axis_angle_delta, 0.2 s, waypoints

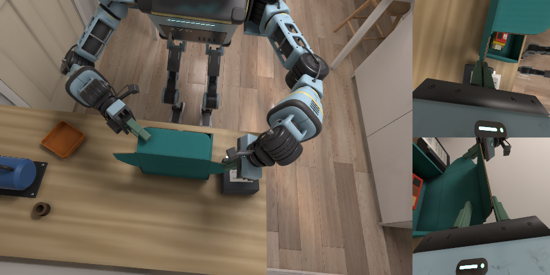R 629 -79 227, 58 81 -4, 7 1 100, 45. L 670 157 188, 1 -45 -89, -100 -2 0, 2. Base. Camera 894 60 888, -40 4 -92, -8 99 8

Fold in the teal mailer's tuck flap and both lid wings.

right position: -1.1 -1.7 1.0; rotation: 0.03 1.00 0.00 10.5; gripper: 4.4
left position: 0.0 0.0 0.0; rotation: -0.34 0.86 -0.38 0.3; gripper: 0.1
base: 0.0 0.0 0.0
